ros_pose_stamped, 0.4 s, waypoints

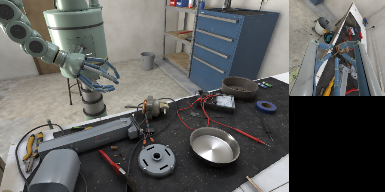R 449 91 139, 16 82 -56, 98 -22 -4, 42, tips 0 -29 192, 25 -8 192, 15 21 192, -15 21 192, -25 -8 192. Camera 1082 -11 466, -79 29 -53, 36 93 -2
pose: {position: {x: 0.4486, y: 0.0909, z: 0.1386}, orientation: {x: -0.694, y: -0.545, z: -0.356, w: 0.308}}
gripper: {position: 0.0416}
thumb: {thumb_x: 0.0000, thumb_y: -0.0287, thumb_z: 0.1919}
index: {index_x: 0.0247, index_y: -0.0080, index_z: 0.1918}
middle: {middle_x: 0.0153, middle_y: 0.0211, middle_z: 0.1918}
ring: {ring_x: -0.0153, ring_y: 0.0211, ring_z: 0.1918}
little: {little_x: -0.0246, little_y: -0.0080, little_z: 0.1918}

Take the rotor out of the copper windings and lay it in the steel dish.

pose: {position: {x: 0.4675, y: 0.0827, z: 0.0803}, orientation: {x: -0.781, y: -0.336, z: -0.400, w: 0.343}}
gripper: {position: 0.0371}
thumb: {thumb_x: 0.0000, thumb_y: -0.0254, thumb_z: 0.1914}
index: {index_x: 0.0234, index_y: -0.0073, index_z: 0.1912}
middle: {middle_x: 0.0149, middle_y: 0.0202, middle_z: 0.1912}
ring: {ring_x: -0.0149, ring_y: 0.0201, ring_z: 0.1912}
little: {little_x: -0.0234, little_y: -0.0073, little_z: 0.1912}
